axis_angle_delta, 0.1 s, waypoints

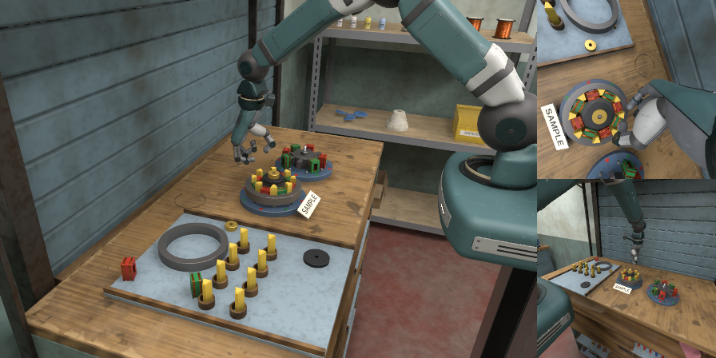R 578 -117 113, -49 -27 -83, 75 34 -56, 16, tips 17 25 106, 17 69 107, 6 44 74. Base. Camera 270 846 571, 25 -85 -46, -95 -30 3

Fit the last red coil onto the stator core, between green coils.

position: 3.6 8.5 0.0; rotation: -0.03 0.02 1.00 37.7; gripper: 1.5; thumb: 0.0 0.0 0.0; index: 0.0 0.0 0.0; middle: 0.0 -0.1 0.1
base: 0.0 0.0 0.0
